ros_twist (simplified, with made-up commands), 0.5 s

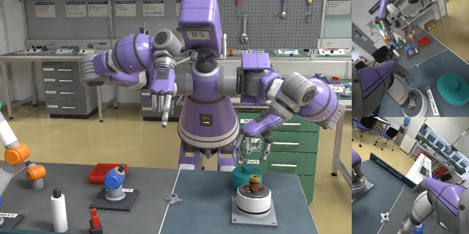R 530 -79 251, 0 0 -100, 100 0 0, 72, tips 15 -12 123, 15 105 124, 6 44 75, -10 40 66. L 548 163 148, -1 -1 -100, -20 98 -1, 38, tips 15 -20 124, 24 -73 125, 6 -72 125, -10 -41 66. Base. Camera 1545 90 558, -95 -14 -29, -14 99 -1

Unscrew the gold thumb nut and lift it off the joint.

right_twist: {linear: {x: 0.000, y: 0.000, z: 0.000}, angular: {x: 0.00, y: 0.00, z: 0.00}}
right_gripper: {position: 0.072}
right_thumb: {thumb_x: 0.000, thumb_y: 0.000, thumb_z: 0.000}
right_index: {index_x: 0.000, index_y: 0.000, index_z: 0.000}
right_middle: {middle_x: 0.000, middle_y: 0.000, middle_z: 0.000}
right_ring: {ring_x: 0.000, ring_y: 0.000, ring_z: 0.000}
left_twist: {linear: {x: 0.074, y: 0.004, z: -0.036}, angular: {x: 0.00, y: 0.01, z: -0.12}}
left_gripper: {position: 0.036}
left_thumb: {thumb_x: 0.000, thumb_y: 0.002, thumb_z: 0.001}
left_index: {index_x: 0.000, index_y: 0.000, index_z: 0.000}
left_middle: {middle_x: 0.000, middle_y: -0.003, middle_z: 0.000}
left_ring: {ring_x: 0.000, ring_y: 0.000, ring_z: 0.000}
cmd_vel: {linear: {x: 0.000, y: 0.000}, angular: {z: 0.000}}
